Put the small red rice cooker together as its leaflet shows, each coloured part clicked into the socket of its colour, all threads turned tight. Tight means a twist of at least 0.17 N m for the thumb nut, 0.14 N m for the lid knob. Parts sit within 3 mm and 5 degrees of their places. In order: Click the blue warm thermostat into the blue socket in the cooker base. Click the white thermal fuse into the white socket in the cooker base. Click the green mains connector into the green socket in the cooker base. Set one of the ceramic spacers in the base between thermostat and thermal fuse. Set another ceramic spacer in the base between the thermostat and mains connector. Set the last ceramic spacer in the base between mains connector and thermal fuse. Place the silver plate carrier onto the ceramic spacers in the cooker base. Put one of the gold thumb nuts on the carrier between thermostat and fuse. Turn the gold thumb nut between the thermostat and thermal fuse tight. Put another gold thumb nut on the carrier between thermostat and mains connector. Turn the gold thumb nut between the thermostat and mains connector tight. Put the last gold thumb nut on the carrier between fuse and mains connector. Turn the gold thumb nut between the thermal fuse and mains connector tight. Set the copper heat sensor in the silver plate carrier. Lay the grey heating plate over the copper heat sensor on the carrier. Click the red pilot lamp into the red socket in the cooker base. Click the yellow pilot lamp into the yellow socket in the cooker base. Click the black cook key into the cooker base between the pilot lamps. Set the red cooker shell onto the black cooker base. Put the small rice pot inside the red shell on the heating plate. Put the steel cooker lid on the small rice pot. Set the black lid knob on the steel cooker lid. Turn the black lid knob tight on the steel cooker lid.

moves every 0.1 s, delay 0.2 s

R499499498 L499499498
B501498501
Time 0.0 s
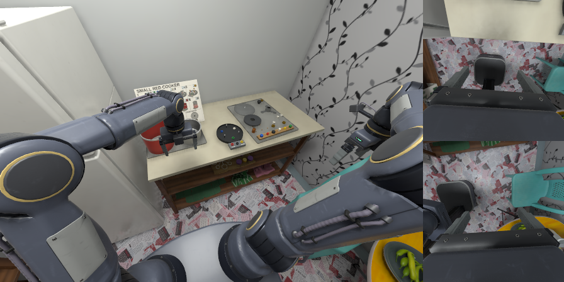C547 R618602323500600500595500530110e562533269 L467617345500600500595500530110e438539274 E482547

B503492503
B507483505
B510474508
L502500501 B513466510
B516461513
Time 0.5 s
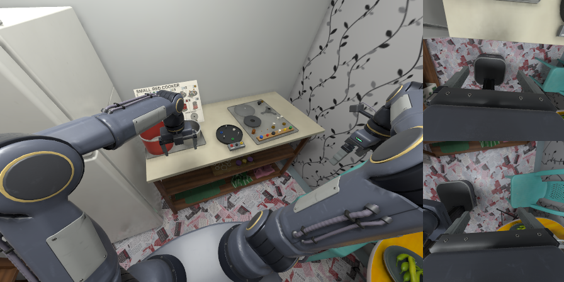C547 R618601323500600500595500530110e561533269 L467617345500600500595500530110e437539274 E482547

B519455515
B521449516
B523444518
B525440519
B526437520
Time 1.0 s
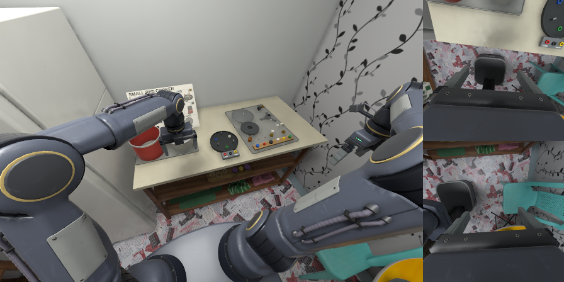C547 R618601323500600500595500530110e560533267 L467617345500600500595500530110e436539273 E482547

B527435521
B527436521
B526436520
B525439519
B524443519
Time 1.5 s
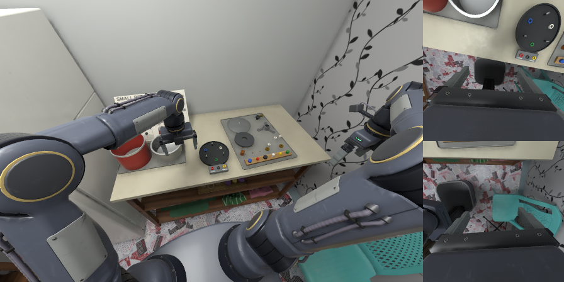C547 R618602323500600500595500530110e559533266 L467617345500600500595500530110e435539272 E482547

B523445518
B520451516
B518456514
B514464512
B511471509
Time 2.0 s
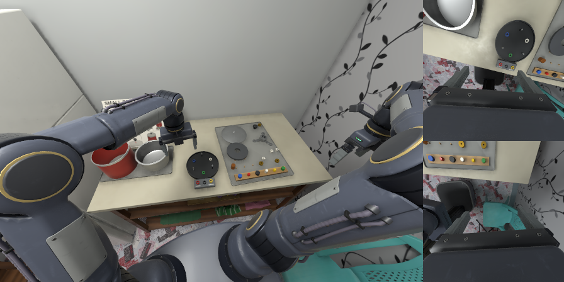C547 R617602323500600500595500530110e559532267 L467617344500600500595500530110e436539272 E482547

B509478507
B506486504
hold
hold
hold
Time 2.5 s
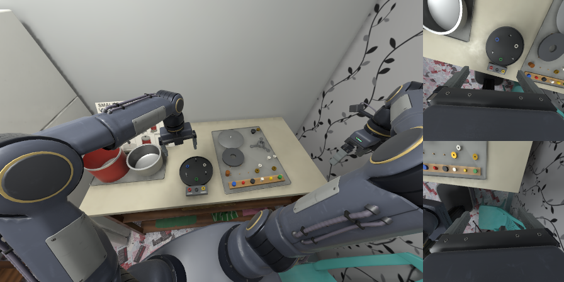C547 R617602323500600500595500530110e561532268 L467617344500600500595500530110e437539273 E482547

hold
hold
hold
hold
hold
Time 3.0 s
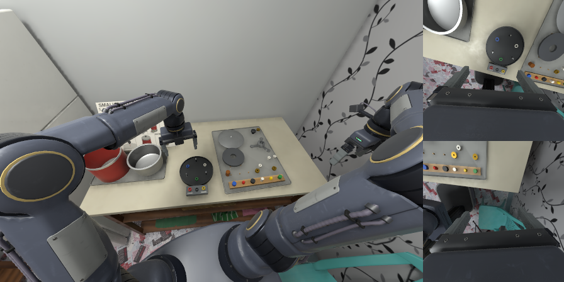C547 R618602323500600500595500530110e562533269 L467617344500600500595500530110e438539274 E482547

E503500
E511500
E516500
hold
hold
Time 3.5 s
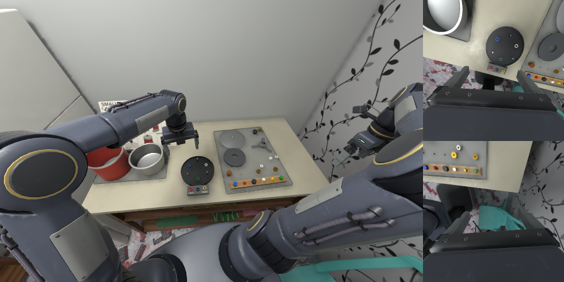C547 R620602320500600500596500528110e563533268 L470617345500600500596500528110e439539276 E484547

hold
hold
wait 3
R495494499500500500460 L496492499500499500460
R488490501500500500460 L489486499500499500460
R475498503500501500460 L474487499500497500460
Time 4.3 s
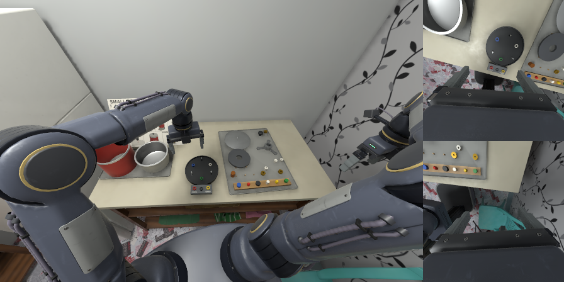C547 R623602316500600500597500525110e564533265 L474617346500600500597500524110e441539278 E486547

R464511504500502500500 L460494500500494500460
R457519505500502500460 L452499501500493500460
R457523505500502500460 L451503500500493500460
R457526506501501500460 L450506500500493500460
R457528506501501500500 L449507500500493500473
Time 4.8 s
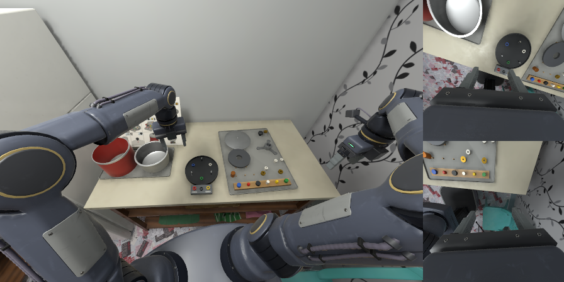C547 R611603318500600500597500523083e559531260 L461612347500600500595500531067e434538274 E486547

R457528505500502500500 L448508500500493500500
R457527505 L448508501500493500500
R456528506500502501500 L447508501501492500500
R456528506 L448508501501492500500
R456529506501502500500 L448508500500493501500
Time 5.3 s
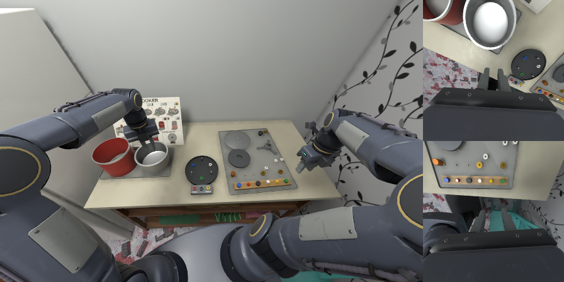C547 R585620322501600500598500520036e557531255 L431617348500600499590500544019e426539272 E486547

R456529506501502500500 L448508501500493501500
R458528506500502501500 L448508501500493500500
R459527506 L449508501500493500500
R460527505500502500500 L449508501500493501500
R463526505501502500500 L450508501500493501500
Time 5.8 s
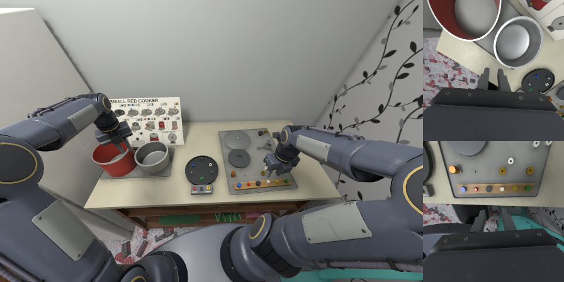C547 R562636326500600500599500516036e564533262 L402621349500600500583500556019e418542275 E486547

R464527505501502501500 L451508500500493500500
R467527504 L453509501501493500500
R472527503500501500500e515519547 L455510501501493500500
R476526503500501500500 L457511500500494500500
R485521502 L462513500500495501500
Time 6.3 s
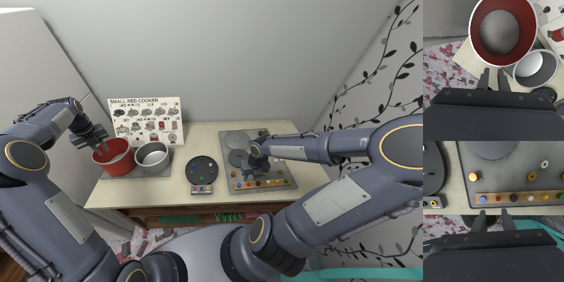C547 R541651329500600500599500514036e575538283 L375626350500600500574500567019e409550282 E486547

R493515501 L468515500500495501500
R498509499 L480515499
R500505499 L490513499
R501502499500501500500 L497508500
L500504500500499500500
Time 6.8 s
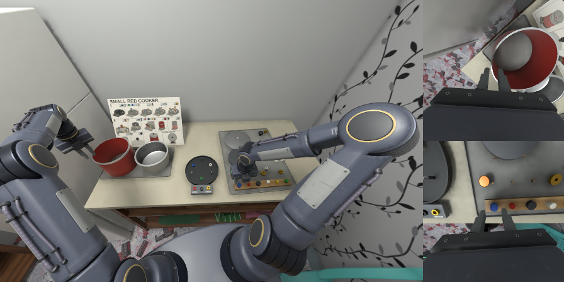C547 R534661330500600500599500513036e577546299 L357633350500600500568500574019e401560288 E486547

L500501499
hold
L500499499
hold
hold
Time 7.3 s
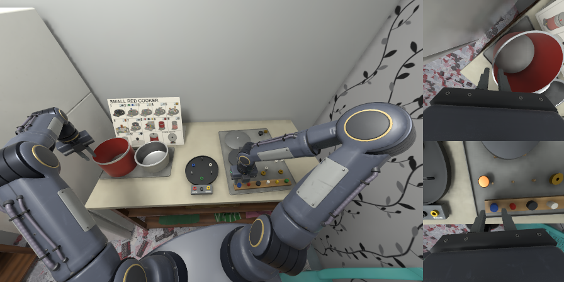C547 R534662330500600500599500512036e577546299 L355637350500600500567500574019e400562289 E486547

hold
L501499499
R501499498 L502498498
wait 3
R501508500
R501516500
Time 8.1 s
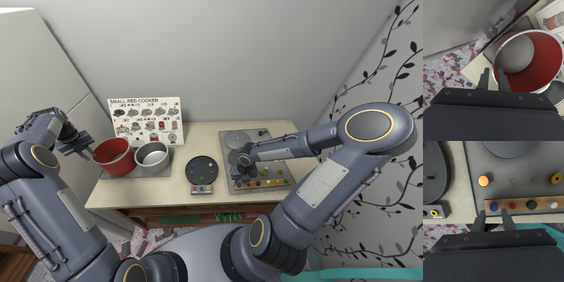C547 R534662330500600500599500512036e577546299 L356637350500600500567500574019e401561288 E486547

R501519499
R501516499
R500510499 L500499499
hold
hold
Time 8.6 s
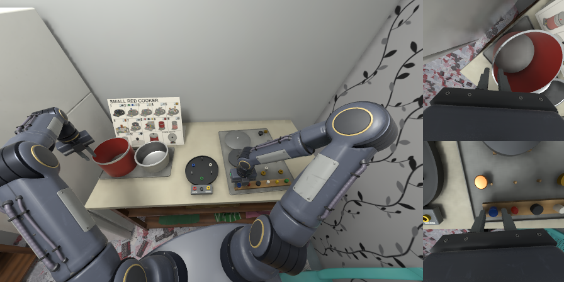C547 R535669330500600500599500512036e577550306 L356637350500600500567500574019e401561288 E486547

hold
R501499499500500500464
hold
hold
hold
hold
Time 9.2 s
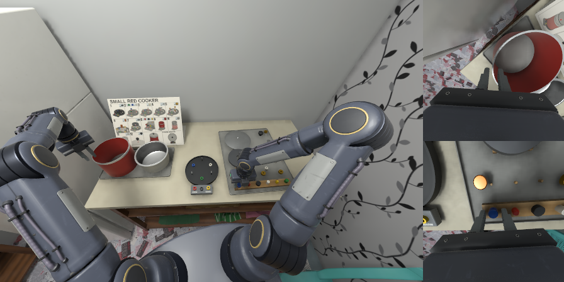C547 R535670330500600500599500512035e577550306 L356637350500600500567500574019e401561288 E486547

hold
R500497500
R500492499
R499485500
R497479501500499500500
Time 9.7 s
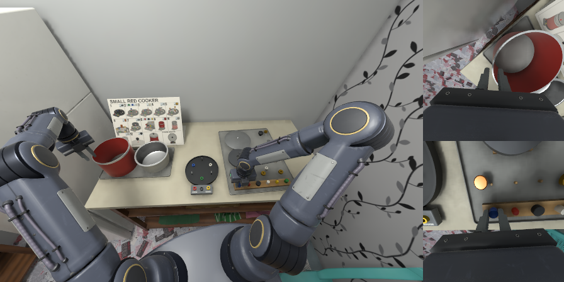C547 R534669330500600500599500512021e577550306 L356637350500600500567500574019e401561288 E486547

R490476505500497500500
R479474510500495500500
R469478514500493500500
R463484517500491500500e492510523
R460490520500491501500e489515532
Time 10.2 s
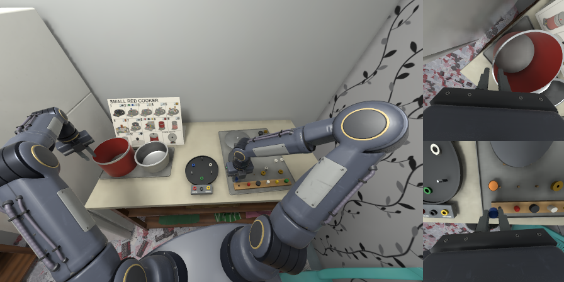C547 R529659333500600500599500516021e576546300 L356637350500600500567500574019e401561288 E486547

R458494521500490501500e483516535
R457497521501490500500e478517535
R456498521501490500500
R458499520500490500500
R458500521500490500500
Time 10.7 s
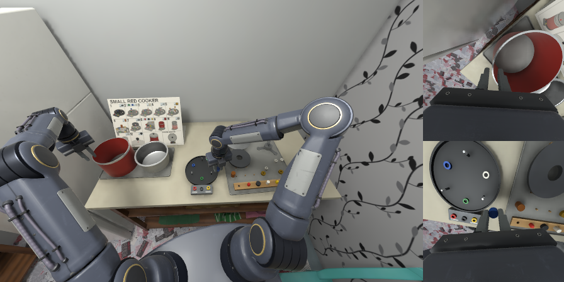C547 R505653345500600500594500535021e568553316 L356637350500600500567500574019e401561288 E486547

R460501520501490501500
R463502518501491501500
R466505516501492500500
R468509515500493500500
R475512512500494501500e479521515
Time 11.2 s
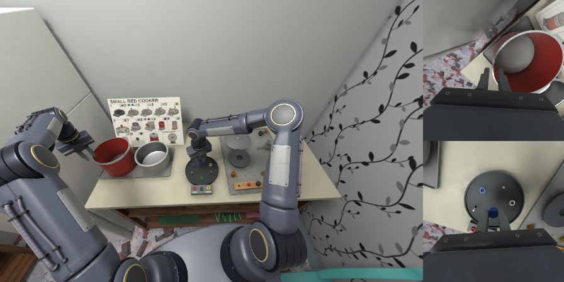C547 R485654355500600500586500550021e552563330 L356637350500600500567500574019e401561288 E486547

R487514507e488517511
R496511502501499500500
hold
hold
R501499500
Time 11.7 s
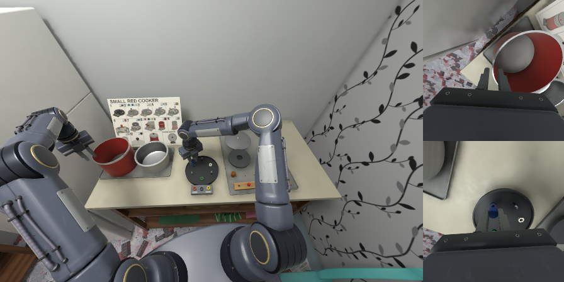C547 R474660360500600500582500557021e542571336 L356637350500600500567500574019e401561288 E486547

hold
hold
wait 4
R501506499
R501512499
R501513499
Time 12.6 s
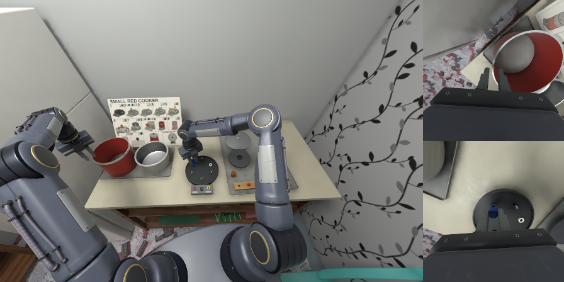C547 R474660360500600500582500557021e542571336 L356637350500600500567500574019e401561288 E486547

R501510499
R501506499
R501504499
hold
R500500499
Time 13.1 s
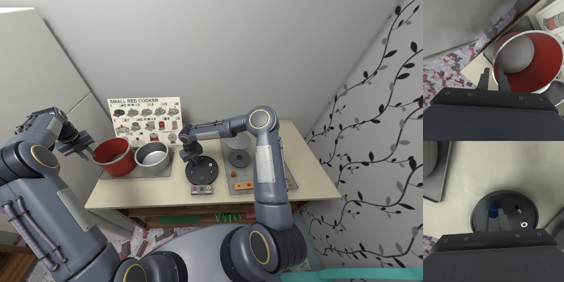C547 R474666360500600500582500557021e541573338 L356637350500600500567500574019e401561288 E486547

hold
R501499499
hold
R502500499
R501504500
R501507500
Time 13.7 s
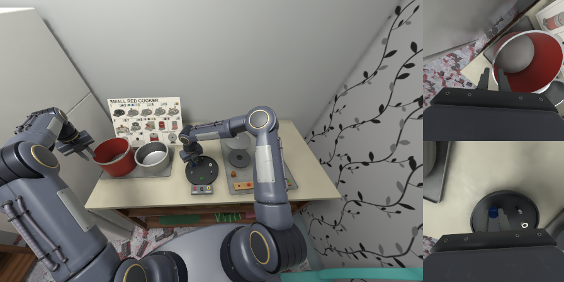C547 R474667360500600500582500557021e541574338 L356637350500600500567500574019e401561288 E486547

R501508499
R501510499
R501512499
R501513499
R501513499
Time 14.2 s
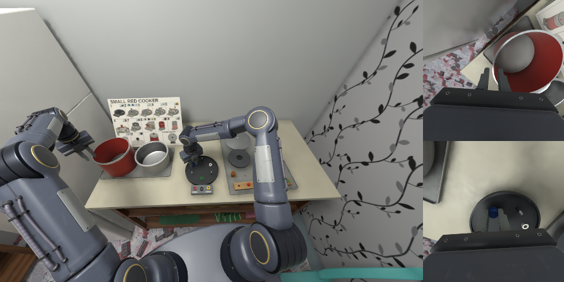C547 R474668361500600501582499557021e540574339 L356637350500600500567500574019e401561289 E486547

hold
R501509499
R501505499
R501502499
R501499499
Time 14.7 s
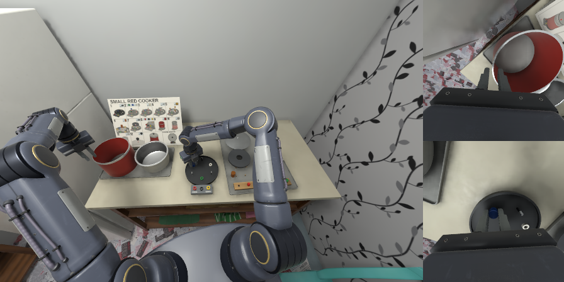C547 R474668361500600500582500557021e540575339 L356637350500600500567500574019e401562289 E486547

hold
hold
R501498499500500500510
hold
hold
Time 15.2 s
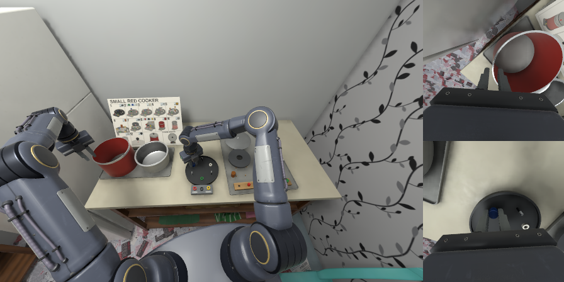C547 R474668360500600500582500557021e540574338 L356637350500600500567500574019e401561288 E486547

hold
hold
hold
R501495499
R501487499e504498499
R508480497500502500500
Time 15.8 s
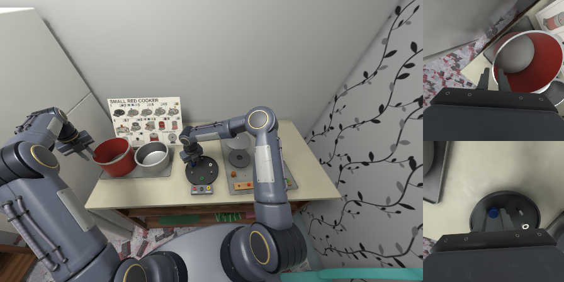C547 R474668360500600500582500557031e540574338 L356637350500600500567500574019e401561288 E486547

R521476494500506500500
R532478491500509501500
R540485489500511500500
R545491487500513500500
R548494487500514500500e535483478
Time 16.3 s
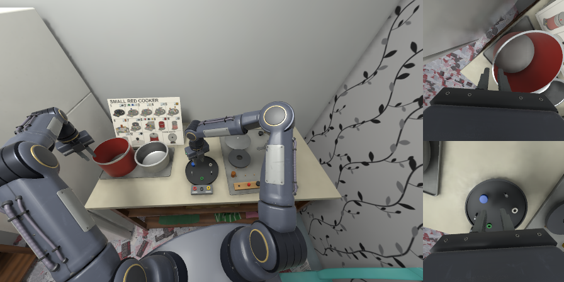C547 R484657358500600500587500549031e549566333 L356637350500600500567500574019e401561288 E486547

R549497486499515500500
R550498486499515500500
R550498486500515500500
R550499486500514500500
R549499486500514500500
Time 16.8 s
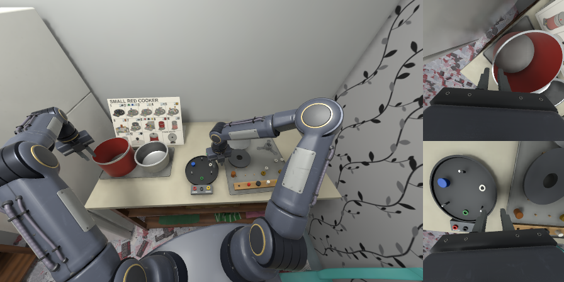C547 R510655350500600500597500523031e567556320 L356636350500600500567500574019e401561288 E486547

R550499486500515499500
R549499486499515499500e516488468
R551499485499515500500
R550499486500514500500
R548499486500514500500
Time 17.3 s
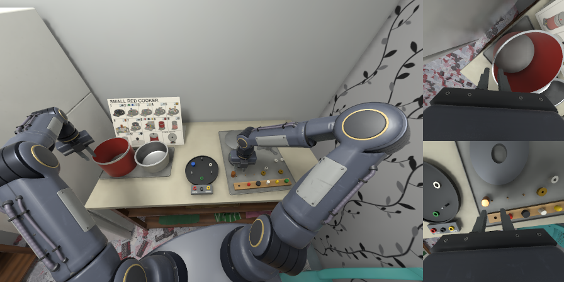C547 R537655343500600500600500495031e578547301 L356637350500600500567500574019e401561288 E486547

R545500487500513500500
R542502488500513500500
R539505489500512499500
R537508489500511499500
R528511492500508500500
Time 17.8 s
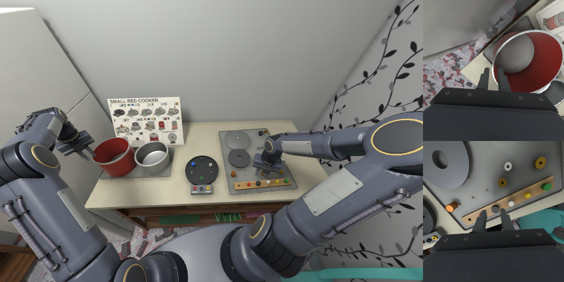C547 R562655337499600500595501470031e579541285 L356636350500600500567500574019e401561288 E486547

R515512495500504500500
R506510497
R502506498
R501502499500501500500
hold
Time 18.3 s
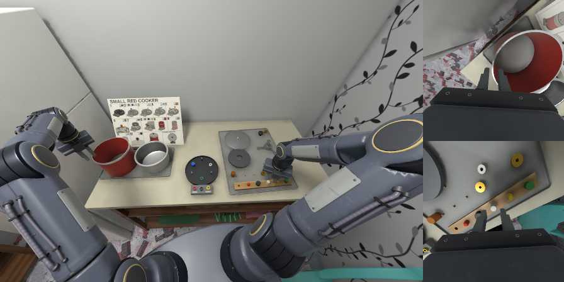C547 R572661334500600500592500461031e581542284 L355637350500600500567500574019e400561288 E486547

hold
R500500499
hold
R500502499
R500507500
R499512500
R499514500
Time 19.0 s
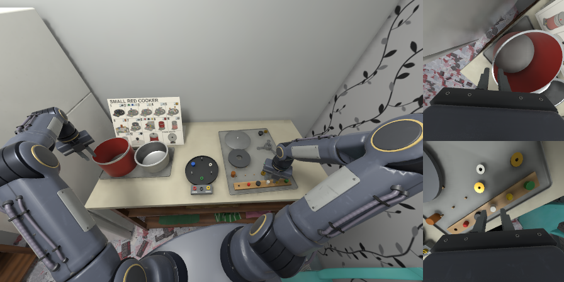C547 R572662334500600500592500460031e581542285 L356636350500600500567500574019e401561288 E486547

R500514499
R501512499
R500508499
R500503499
hold
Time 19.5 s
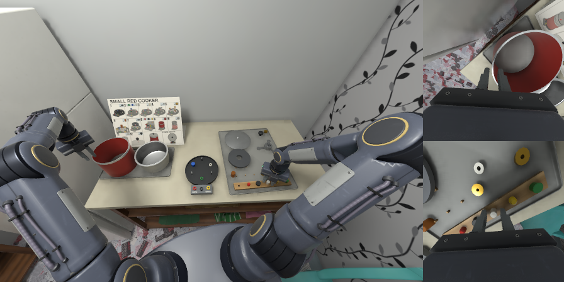C547 R572669334500600500592500460031e584546291 L355636350500600500567500574019e401561288 E486547

hold
R500499499500499500470
Re504502500
hold
hold
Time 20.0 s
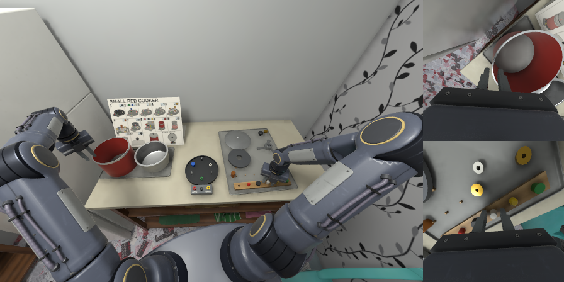C547 R572670334500600500592500461030e584546292 L355636350500600500567500574019e401561288 E486547

hold
hold
R500497499
R500491499
R498484500
R493477502500498500500
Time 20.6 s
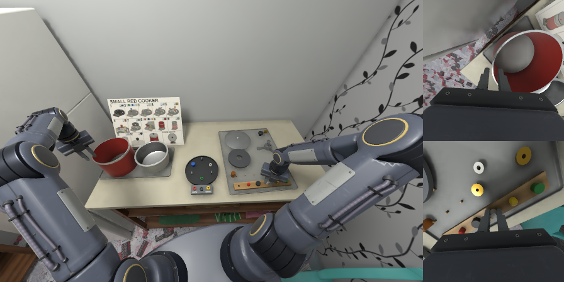C547 R571669334500600500592500461015e585547291 L355637350500600500567500574019e400561288 E486547

R482475506500494500500
R469477511500490500500
R460483515500487500500
R453488517500485500500
R452493517500484500500
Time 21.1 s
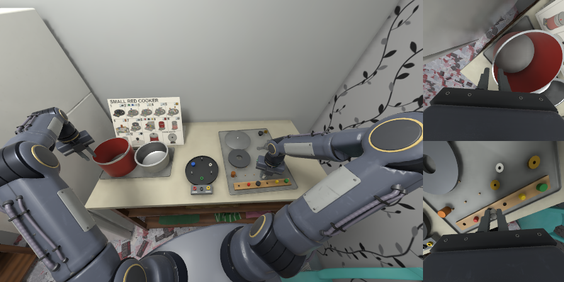C547 R561658338500600500596500471015e580542287 L355637350500600500567500574019e401561288 E486547

R449495518500483500500
R449497518500484501500e496516536
R449498518501484501500e492518537
R451498517501484500500
R451498517500484500500
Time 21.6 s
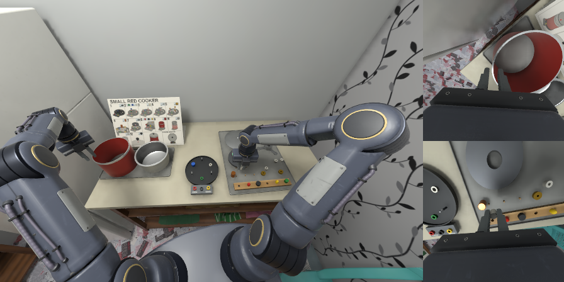C547 R537655347500600499600500498015e578548301 L356637350500600500567500574019e401561288 E486547

R453499517500485500500
R456501516500485501500
R459503514501486501500
R461506513501487501500
R471510510500490500500e481519523
